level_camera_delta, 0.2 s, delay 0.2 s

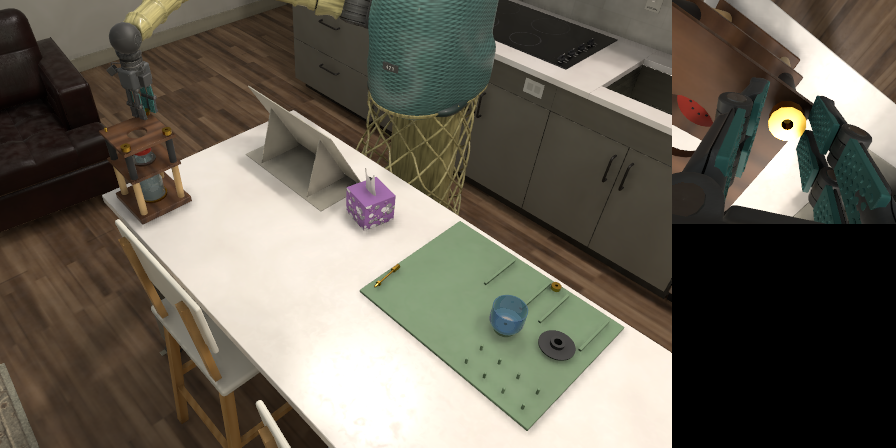R -586 959 1569, 1 100 1, 48 -1 88, 35. Base. Camera 1250, 0 67 74, 100 -1 0

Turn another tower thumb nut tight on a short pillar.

R500502501498404500500 B500500500
